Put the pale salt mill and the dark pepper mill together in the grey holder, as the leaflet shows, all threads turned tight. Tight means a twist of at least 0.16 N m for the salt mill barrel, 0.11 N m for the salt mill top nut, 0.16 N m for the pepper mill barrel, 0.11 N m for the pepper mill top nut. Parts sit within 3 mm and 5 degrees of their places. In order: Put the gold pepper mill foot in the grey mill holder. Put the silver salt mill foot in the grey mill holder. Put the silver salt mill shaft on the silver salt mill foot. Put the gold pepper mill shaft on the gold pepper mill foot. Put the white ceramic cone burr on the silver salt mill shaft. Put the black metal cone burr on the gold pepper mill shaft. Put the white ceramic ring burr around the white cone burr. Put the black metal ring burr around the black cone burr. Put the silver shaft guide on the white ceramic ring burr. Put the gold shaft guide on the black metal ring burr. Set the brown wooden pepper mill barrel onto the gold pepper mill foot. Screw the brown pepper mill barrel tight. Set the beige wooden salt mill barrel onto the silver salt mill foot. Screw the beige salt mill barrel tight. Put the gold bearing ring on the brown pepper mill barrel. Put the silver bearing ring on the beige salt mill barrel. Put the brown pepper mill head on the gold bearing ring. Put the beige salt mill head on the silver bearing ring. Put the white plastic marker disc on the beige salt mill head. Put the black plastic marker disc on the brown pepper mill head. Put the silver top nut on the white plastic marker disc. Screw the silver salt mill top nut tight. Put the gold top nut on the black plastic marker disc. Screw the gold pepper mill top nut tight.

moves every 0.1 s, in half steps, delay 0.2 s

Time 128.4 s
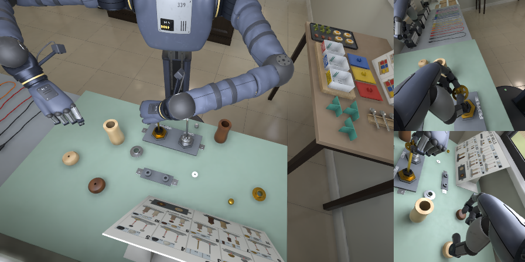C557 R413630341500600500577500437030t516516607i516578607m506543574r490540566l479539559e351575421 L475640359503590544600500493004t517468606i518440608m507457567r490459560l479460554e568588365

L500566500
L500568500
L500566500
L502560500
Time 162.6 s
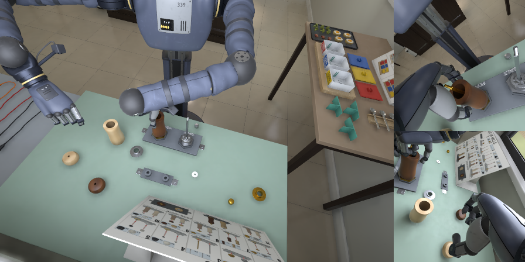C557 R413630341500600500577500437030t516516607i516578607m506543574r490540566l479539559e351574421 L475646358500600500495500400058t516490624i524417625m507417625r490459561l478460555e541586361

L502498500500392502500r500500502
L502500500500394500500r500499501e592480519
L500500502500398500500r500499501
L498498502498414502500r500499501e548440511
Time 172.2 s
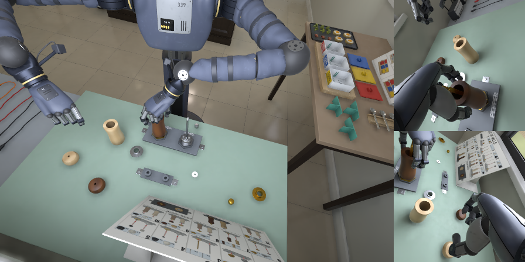C557 R413630341500600500577500437030t516516607i516578607m506543574r490540566l479539559e351574421 L475646359501600500589499546059t515490624i524416625m506416626r490459566l479461560e574579366

L498500500500396500500e410540483
L498500500500396498500
L500500500500394498500e398536493
L502500504500410498500e410512495
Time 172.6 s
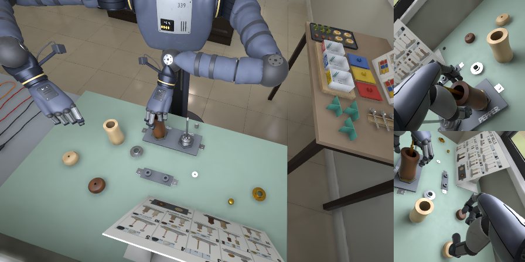C557 R413629341500600500577500437030t516516607i516578607m506543574r490540566l479539559e351575421 L475646358499600500529500596059t515490624i524416625m506416626r490459566l479461560e561588363

L500500502500450496500
hold
hold
hold
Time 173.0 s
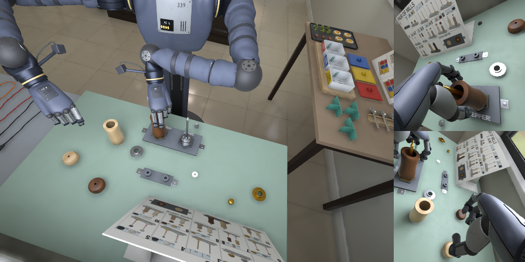C557 R413630341500600500577500437030t516516607i516578607m506543574r490540566l479539559e351575421 L474646358499600500470500595059t515490624i524416625m506416626r490459566l479461560e545592362

hold
L500500500500502500500t500497500i500502500m500503500e498486498
Lt500495500i500505500m500505500e498476496
L500498500500502500500t500495500m500505500
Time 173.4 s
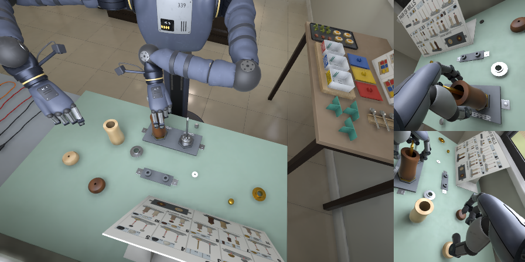C557 R413629341500600500577500437030t516516607i516578607m506543574r490540566l479539559e351575421 L475646358500600500470500595059t515490624i524416625m506416626r490459566l479461560e544592362

L502500502500502500500t500496500i500505500m500506500e500480496
L502500502500502500500t500496500i500505500m500506500
L500500500500502500500t500496500i500505500m500506500
L500500500500504500500t500501500i500502500m500500499
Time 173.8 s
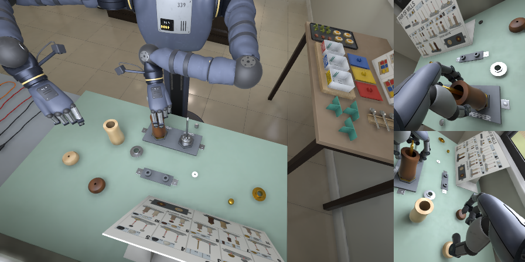C557 R413630341500600500577500437030t516516607i516578607m506543574r490540566l479539559e351575421 L475646358500600500471500596049t515486624i524421625m506421626r490459566l479461560e544588361

L500500502500510500500t500493499i500503499m500504498r500500499l500500499
L500500502500544500500t501485498i499506499m500508498r500500497l501500497
L500500500500580500500t501479496i499509498m500511497
L502500500500600500500r500500497
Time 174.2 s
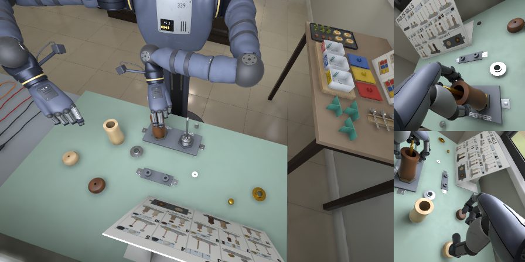C557 R413630341500600500577500437030t516516607i516578607m506543574r490540566l479539559e351575421 L475646358500600500475500597047t515485625i524424625m506423625r490459566l479461560e545587361

L502500500500604502500t501479496i499510498m500512497r500500497l501500497
L502498500502604502500t500480496i499510499
L500498500502602500500r500500497e576458519
L500500500500594500500r500500497l500500498
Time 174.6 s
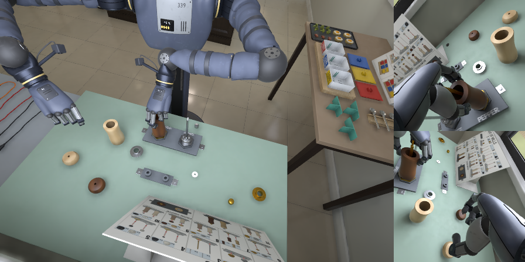C557 R413630341500600500577500437030t516516607i516578607m506543574r490540566l479539559e351575421 L475646358501600500531500595044t516483624i524425625m506424625r490460562l479461557e562581363

L500500502500586502500e526446510
L502500500502576502500
L502500498502564502500r500499498l500499498
L500500498502554500500
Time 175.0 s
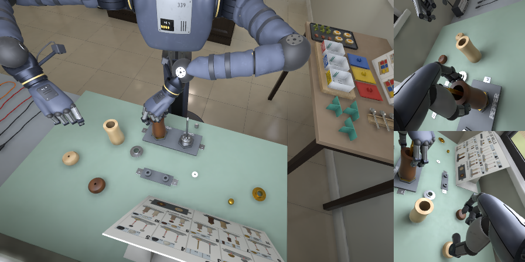C557 R413630341500600500577500437030t516516607i516578607m506543574r490540566l479539559e351575421 L475646359501600499590499544044t515483624i523425625m506424625r490460559l479461553e572571366

L500498498500550500500e500512498
L498500498500554500500r499499499l500499499e514568498
L500500498500564500500e512608500
L502500500500574500500e494608500
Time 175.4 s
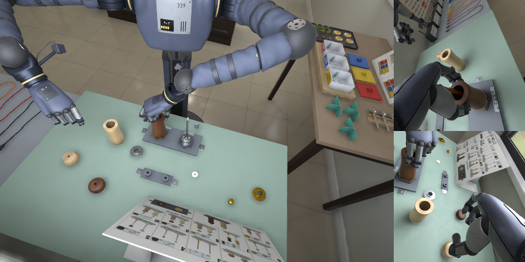C557 R413629341500600500577500437030t516516607i516578607m506543574r490540566l479539559e351575421 L475646359501600500600499503044t516483624i524425625m506424625r491459557l479460552e571565366

L500500500502584500500t500479496m500511497r500498499l500499500
L498500500500594500500
L498500500500602500500
L500500500500604500500e404506481
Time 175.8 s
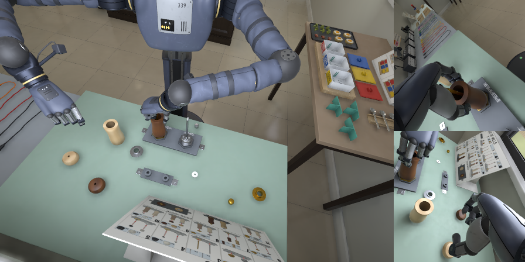C557 R413630341500600500577500437030t516516607i516578607m506543574r490540566l479539559e351575421 L475646359500600500588500453044t516484624i524425625m506424625r490458556l478459551e569585365

L500500500500578500500
L498498500500538498500
Lt494479496m500509498
hold
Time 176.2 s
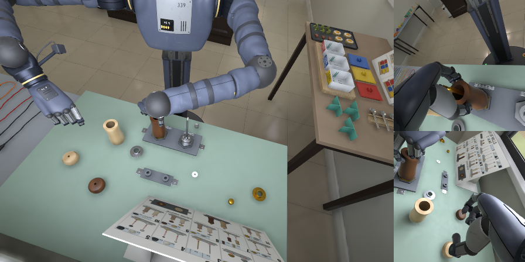C557 R413630340500600500577500437030t516516607i516578607m506543574r490540566l479539559e351575421 L475646358499600501539501408043t519484624i523425626m506425625r490457556l478458551e553588362

hold
L500500500498510500500t492479495
L500500500498524500500
L500500500500524500500
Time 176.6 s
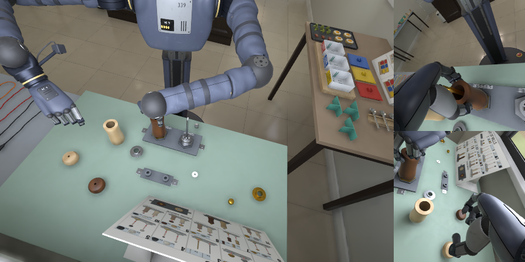C557 R413630341500600500577500437030t516516607i516578607m506543574r490540566l479539559e351575421 L475646358500600500536500407043t519484624i523425626m506425626r490457556l478458551e552588362

hold
Lt492480495i500510498m501510497
hold
Lt491480495
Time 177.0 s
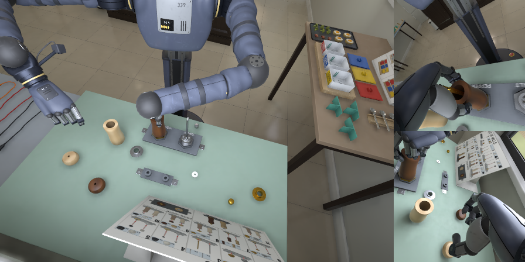C557 R413630341500600500577500437030t516516607i516578607m506543574r490540566l479539559e351575421 L475646358500600500524500403043t519483624i523425626m506425626r490457556l478458551e549588362

L500498500500508500500
L500498500500518500500
L498500500500518500500
hold
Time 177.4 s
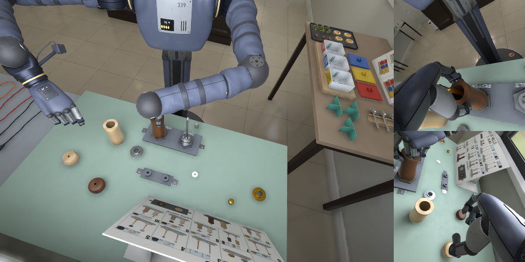C557 R413630341500600500577500437030t516516607i516578607m506543574r490540566l479539559e351575421 L475646359500600500523500403043t517484624i524425625m506425626r490457556l478458551e548588362

Lt490480495i500509498
L498498500498504500500
Lt489480495
hold
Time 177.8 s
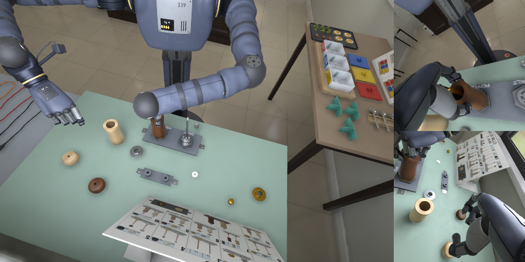C557 R413629341500600500577500437030t516516607i516578607m506543574r490540566l479539559e351575421 L475646359500600501516501401043t518484624i524425625m506425626r490457556l478458551e547588361

L498498500500508500500
L498498500500518500500
L498500500500520500500
hold
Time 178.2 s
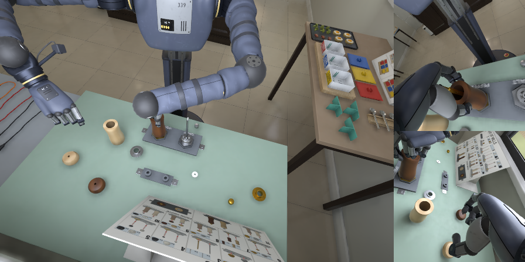C557 R413630341500600500577500437030t516516607i516578607m506543574r490540566l479539559e351575421 L475646358500600500515500401043t518483624i525425625m506425626r490457556l478458551e546588361

hold
Lt494486498i499506499m501507498
L498500500500502500500t497496500i500502500m500502500
Lt500501500i500499500m500499500
L498500500t499502500i500498500m500498500
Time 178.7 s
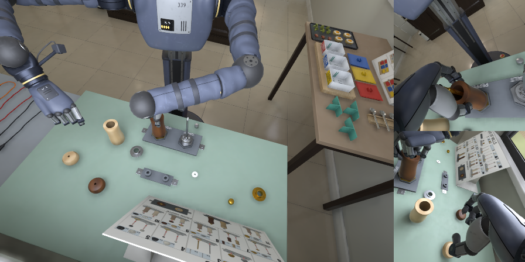C557 R413629341500600500577500437030t516516607i516578607m506543574r490540566l479539559e351575421 L475646359500600500508500400044t520484624i524425625m506425626r490457556l478458551e544588361

L498500500498500500500t499503500i500497500m500497500
L500500500498492500500t498504500i500495500m500495500e506490498
L502500500500456500500t497509500i500490500m500490500r500501502l500500503
L502500500500418500500t496507500i499492500r500502506l500501503
L502500500500400500500t497504500r500502504l501502506e592500511
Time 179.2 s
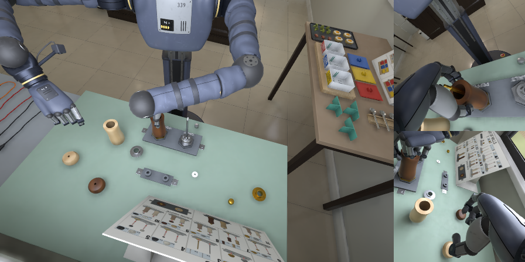C557 R413630341500600500577500437030t516516607i516578607m506543574r490540566l479539559e351575421 L475646358500600499510499401051t520487624i525421625m506421626r490457556l478458551e545587361

L502498502500396502500r500502506l501501504
L502498500500396502500m501500500r500501505l500500503
L500498502500398502500t499500500r500501505l500500502e576472519
L500498502500412502500r500500502e554448513
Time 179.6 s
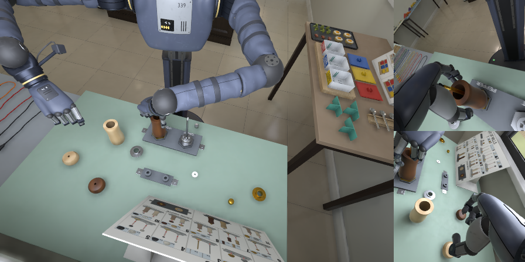C557 R413630341500600500577500437030t516516607i516578607m506543574r490540566l479539559e351575421 L475646358501600499569499428065t516494624i524413625m506413626r490459561l479460556e562587363

L500498500500424502500r500500501
L500498500500434502500l500500501
L500486502500452502500e512460504
L500472502500468502500e508462504
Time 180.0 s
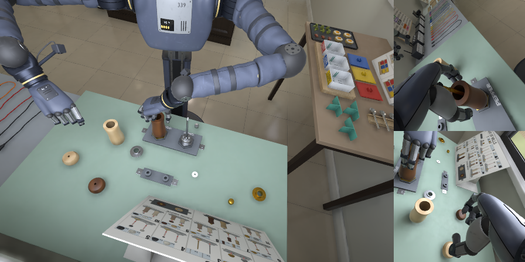C557 R413630341500600500577500437030t516516607i516578607m506543574r490540566l479539559e351575421 L475646358501600500599499485065t515494624i524413625m507413626r490460565l478460558e573579366

Re500496500 L500458500500472500500l501501501
L500448500500470500500
L500442500500468500500
L502446502502468500500
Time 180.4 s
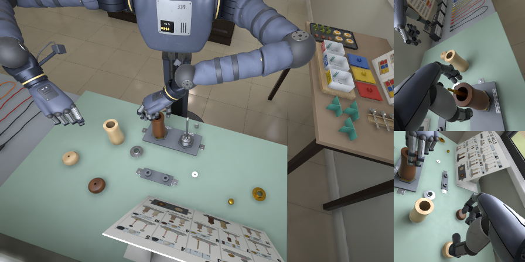C557 R413630341500600501577500437030t516516607i516578607m506543574r490540566l479539559e351575421 L475641359500600500599500515065t515494624i524413625m507413626r490460566l478460559e575570367

L500448500500470500500
L500456500500474500500
L498472500500484500500
L500488500
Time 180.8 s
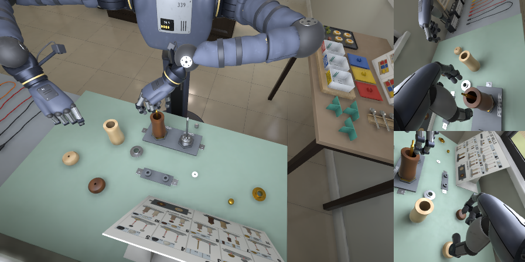C557 R413630341500600500577500437030t516516607i516578607m506543574r490540566l479539559e351574421 L475629358500600500593500537065t515494624i524413625m507413626r490460566l479461560e576563368

hold
hold
hold
Rt501499503i500502505m500500503
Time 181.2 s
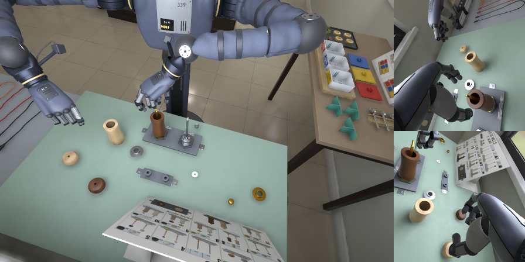C557 R413630341500600500577500437030t516516607i516578607m506543574r490540566l479539559e351574421 L475626359500600500590500543065t515494624i524413625m507413626r490460566l479461560e576561368

Rt502493512i501511514m499502520
Rt500483516i502521517m498522541
Rt500476513i507521512m499547547
Rt498479505i507513504m501559531
Rt500489500i505505500m502542511
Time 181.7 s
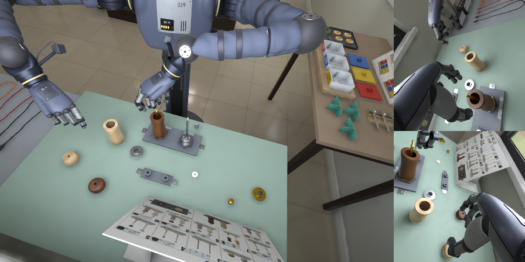C557 R413630341500600500577500437054t517505621i517595624m505552605r490540566l479539559e351574421 L475626359500600500590500543065t515494624i524413625m507413626r490460566l479461560e576561368

Rt499495499i502503499m501522500
hold
L500500500
hold
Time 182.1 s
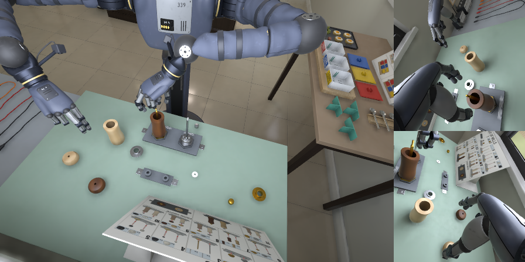C557 R413630341500600500577500437096t516489623i523604625m506604626r490540566l479539559e351574421 L475626359500600500590500543065t515494624i524413625m507413626r490460566l479461560e576561368

hold
R516496508498486500500t500509501i500497500m500496500 L518492496500498500500
R534496518498474500500t500515501i500489500m500488500 L540484492500496500500
R546506524500466500500t500509501 L562480491500494500500
R550518525502464500500t500506500m500490500 L580482487500494500500
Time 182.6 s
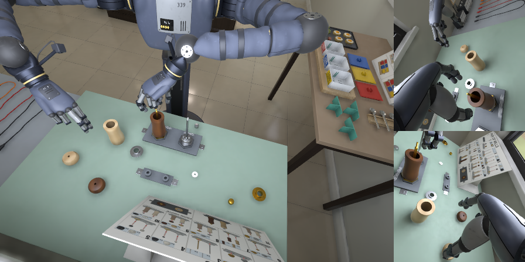C557 R415629342500600500581499442095t515492624i523600626m506604625r490540566l479539559e351574420 L477625358500600500590500544065t515494624i524413625m507413626r490460566l479461560e577561369

R548528523500462500500t500503500i501499499 L594486483500492500500
R544534522500462500500t500505500m500499500 L600492481502492500500e583496565
R540538520500464500500t500510501i500496501m500497500r500501498l500500499 L602496481502492498500e579502569
R536540518500466500500t500501500i500499500m501499500r500501500l500501500 L602496481500492498500e571512571
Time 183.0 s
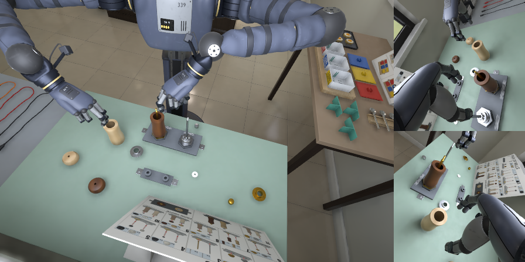C557 R425634347500600500594500466076t515502624i524592625m506592625r490540566l479539559e352575415 L495621355499600500587501549065t515494624i524413625m507413626r490460566l479461560e592560378

R526538514500470500500t500498500l500500501 L602500483500492500500e567518575
R518532510500476500500r500500501l500500501 L602502481500490500500
R508518504500486500500 L604504481500490498500
R502506502500496500500 L602508481500492498500
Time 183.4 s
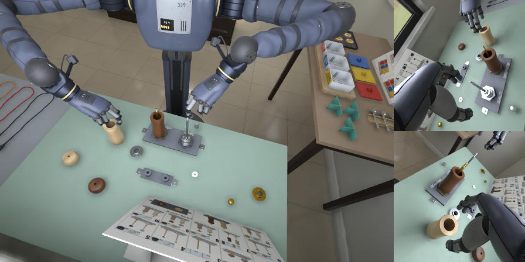C557 R431642350500600500599500489072t515504624i524591625m507591625r490541566l479539560e355578408 L517621351499600500584501554065t515494624i524413625m507413626r490460566l479461560e608562394

L602510481500492500500
L602512481502492500500
L598516483500492498500
L590518483500492498500
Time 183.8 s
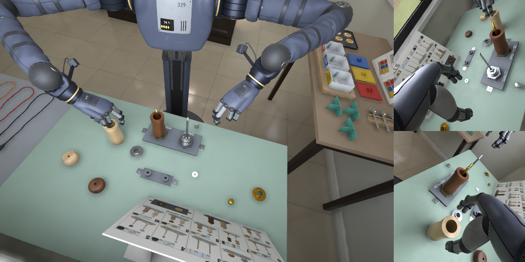C557 R432643351500600500600500493073t515503624i524591625m507591625r490541566l479539560e356578406 L539623347499600500580501560065t515494624i524413625m507413626r490460566l479461560e619568410

L578520485500492500500
L564520487500494500500
L546518492
L532516494500498498500
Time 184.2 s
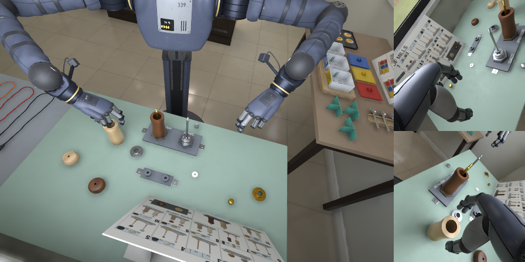C557 R432643351500600500600500493073t515503624i524591625m507591625r490541566l479539560e356578406 L557627344499600500577501564065t515494624i524413625m507413626r490460566l479461560e623572421

L518510496
hold
hold
hold
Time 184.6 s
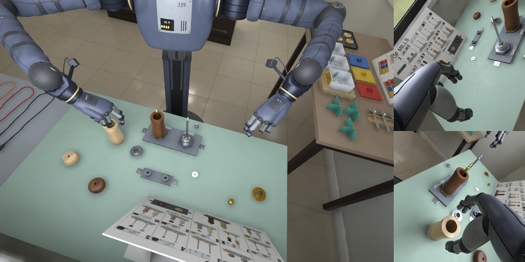C557 R432643351500600500600500493073t515503624i524591625m507591625r490541566l479539560e356578406 L563629343500600500576500565065t515494624i524413625m507413626r490460566l479461560e624573424

hold
R500514500t500504500i500495500m500496500
R500528500t500505500i500494500m500495500
R500536502
R500534502t500502500i500499500m500499500
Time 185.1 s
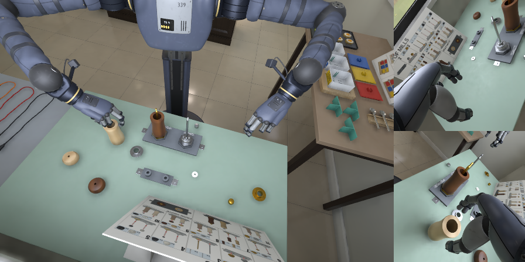C557 R432645351500600500600500493070t515504624i524589625m507589625r490541566l479539560e356579406 L563629343500600500576500565065t515494624i524413625m507413626r490460566l479461560e624573424

R500528500t500506500i500497500m500497499r500500499l500500499
R500520500t500501500i500498500m500499500r500499500
R500512500t500507500i500495500m500496500r500500499
Rt500499500i500501500m500500501r500500501l501500500
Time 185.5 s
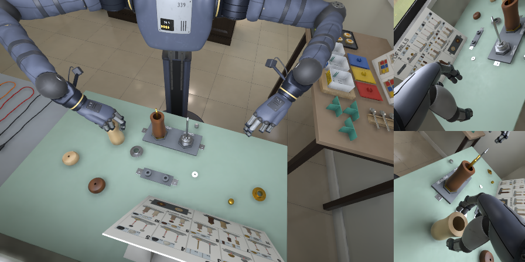C557 R432652351500600500600500493060t515510624i524585625m507585625r490540566l478539559e357581405 L563629343500600500576500565065t515494624i524413625m507413626r490460566l479461560e624573424

Ri500501500
Rm500501500
Rt500504500i500495500m500495500
hold
Ri500495500m500495500
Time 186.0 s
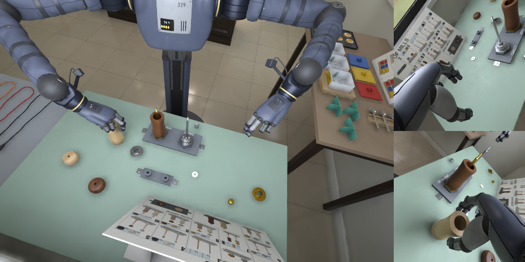C557 R432653351500600500600500493059t515510624i524584625m507584626r490540566l479539559e357582405 L563629343500600500576500565065t515494624i524413625m507413626r490460566l479461560e624573424

Rt500504500i500495500m500494500
Rt500504500i500495500m500494500
Ri500495500m500494500
Rt500505499i500499500m500498499r500500499
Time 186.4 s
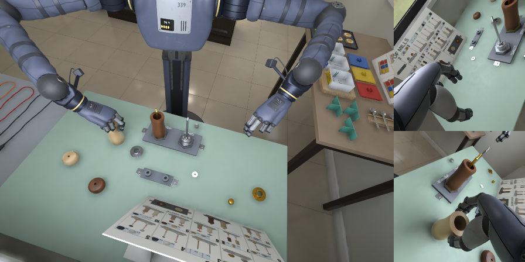C557 R432653351500600500600500493048t515515625i524578625m507578626r490540566l479539559e357582405 L563629343500600500576500565065t515494624i524413625m507413626r490460566l479461560e624573424

Rt501513498i499496499m499495498r500500497l500500498
Rt501521496i499493499m499492497
Ri499491498m499490497r500500497l501500497
Rt501521496i499489498m500489497r500500497
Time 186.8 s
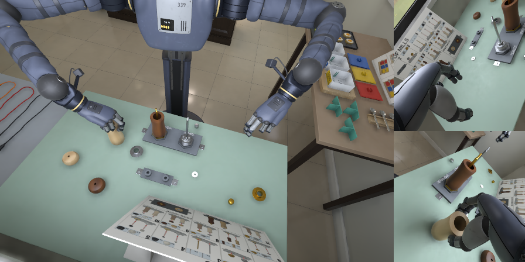C557 R432653351500600500600500493046t516516624i524576625m506577626r490540565l479539558e357582405 L563629343500600500576500565065t515494624i524413625m507413626r490460566l479461560e624573424

Rm500488497r500500497l501501497
Rr500500497
Rm500489497r500500497l500500498
Rl500500498
R500496500t500521496r500501497l500500498
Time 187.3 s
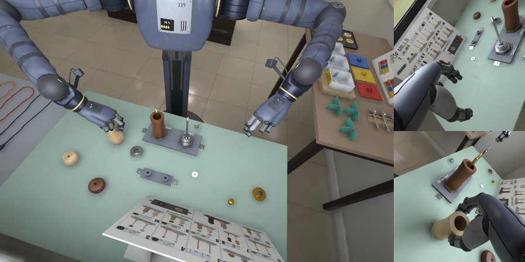C557 R432653351500600500600500493044t516516624i524576625m506576625r490540560l479540554e357582405 L563629343500600500576500565065t515494624i524413625m507413626r490460566l479461560e624573424

R502488500
R506476496
R516464486r499501499l500501499e506482484
R530456476 Le498494500
